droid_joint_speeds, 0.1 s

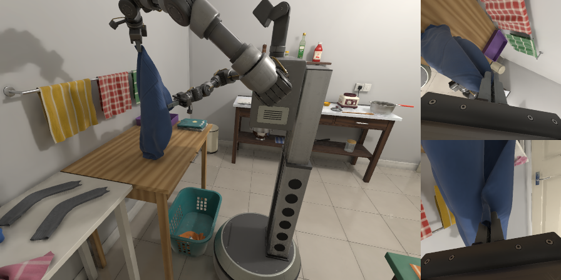R joints 75 42 -99 114 8 -14 69, 580 -36 405, 52 84 -16, -86 51 -8, 3. L joints 132 8 -124 58 -32 53 20, 683 23 692, 27 -59 -76, 31 -69 65, 3. Torso joints 794. Base. Camera 129 993 714, 18 -89 -42, -98 -21 2

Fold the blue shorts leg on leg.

[0.41, 0.28, -0.18, 0.29, -0.26, -0.18, 0.09, 1.00, 0.07, 0.09, 0.11, 0.30, -0.24, -0.61, 0.45, 1.00, -0.004, 0.000, 0.000, 0.00]
